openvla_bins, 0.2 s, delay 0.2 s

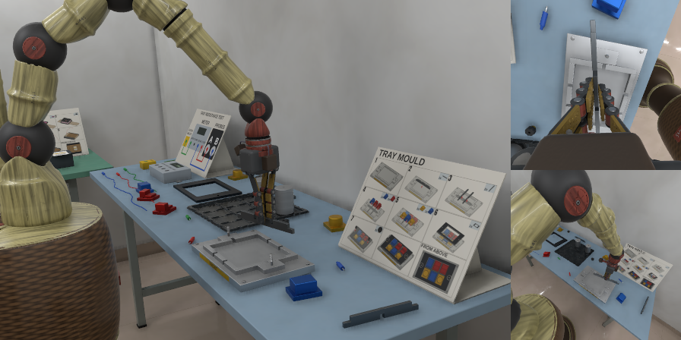R 22 118 1391, 7 97 22, -77 20 -61, 7. Base. Camera 1376, -7 -97 -23

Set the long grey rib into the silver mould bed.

116 144 149 128 132 129 1 128 128 128
